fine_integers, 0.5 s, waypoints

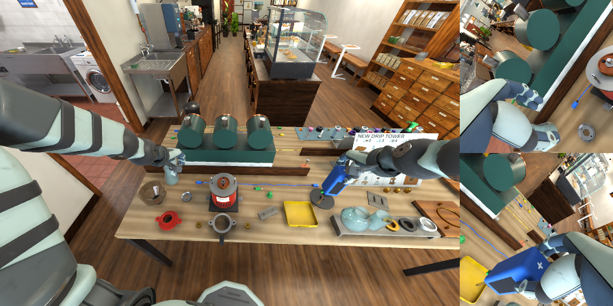R 470 -270 1190, 1 0 -100, 100 0 1, 35, tips 13 15 104, 20 63 105, 6 64 105, -8 32 49. L 470 269 1108, -1 0 -100, -100 -1 1, 44, tips 12 -11 104, 20 -67 106, 5 -68 106, -8 -33 55. Base. Head 10 45. Camera 135 11 1564, 69 13 -71, 17 -98 0
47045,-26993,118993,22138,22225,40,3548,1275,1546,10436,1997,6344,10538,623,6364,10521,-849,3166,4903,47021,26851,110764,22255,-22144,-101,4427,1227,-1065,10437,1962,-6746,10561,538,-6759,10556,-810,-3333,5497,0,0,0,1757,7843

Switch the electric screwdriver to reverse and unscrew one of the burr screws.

47001,-26875,119152,22121,22212,36,2044,1743,5589,8708,1767,4149,9933,487,4267,9766,-853,3124,4874,46976,26952,110763,22251,-22137,-74,4407,1232,-1064,10438,1960,-6691,10523,542,-6776,10560,-809,-3343,5474,4925,-7851,891,1762,7842
